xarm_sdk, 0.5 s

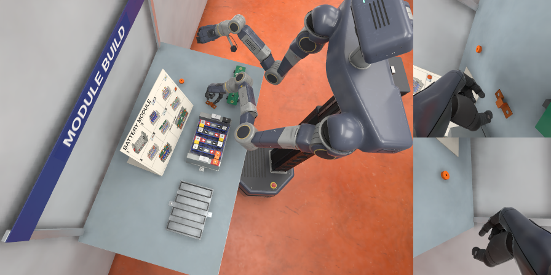R 500 -448 171, 26 -54 -80, 91 42 0, 13, tips 15 27 125, 15 66 125, 6 44 75, -10 41 66, -22 39 59. L 439 -155 57, 23 36 -90, -84 54 0, 16, tips 15 -25 124, 15 -68 125, 6 -43 74, -10 -40 66, -22 -39 59. Base. Camera 510 481 1244, -4 -33 -94, -100 -3 5
right.set_servo_cartesian([499.9, -448.4, 170.9, 179.8, 36.7, 115.0])
right.set_gripper_position(116)
right.move_thumb(15.0, 26.9, 124.6)
right.move_index(15.4, 66.2, 125.4)
right.move_middle(6.4, 43.9, 74.7)
right.move_ring(-9.7, 40.5, 65.8)
right.move_little(-21.7, 39.1, 59.1)
left.set_servo_cartesian([439.4, -154.6, 56.5, 179.9, 25.4, -122.6])
left.set_gripper_position(141)
left.move_thumb(14.9, -24.9, 124.3)
left.move_index(15.3, -68.2, 125.2)
left.move_middle(6.2, -43.4, 74.1)
left.move_ring(-10.1, -40.0, 65.9)
left.move_little(-21.6, -39.5, 59.5)
base.move(0.0, 0.0, 0.0)

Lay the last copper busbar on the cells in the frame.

right.set_servo_cartesian([499.9, -448.7, 170.8, 179.8, 36.7, 115.0])
right.set_gripper_position(114)
right.move_thumb(14.9, 26.9, 124.6)
right.move_index(15.3, 66.5, 125.4)
right.move_middle(6.6, 43.1, 73.8)
right.move_ring(-9.8, 40.3, 65.1)
right.move_little(-21.3, 39.7, 58.8)
left.set_servo_cartesian([440.2, -152.9, 20.5, 179.8, 24.7, -123.1])
left.move_thumb(14.7, -25.4, 124.8)
left.move_index(15.1, -67.9, 125.8)
left.move_middle(6.1, -43.4, 74.8)
left.move_ring(-10.1, -40.0, 66.0)
left.move_little(-21.4, -39.5, 59.6)
base.move(-0.2, 0.1, 0.0)
